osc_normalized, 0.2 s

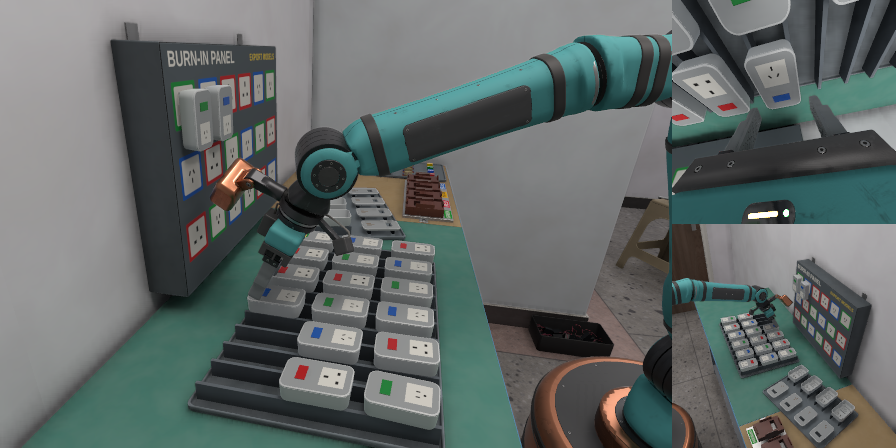R 876 -173 84, 38 -18 -91, 43 90 0, 68. Camera 926 427 437, -25 -89 -39, -97 25 4

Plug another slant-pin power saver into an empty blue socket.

[0.001, 0.002, -0.043, 0.000, 0.000, 0.000, -0.24]
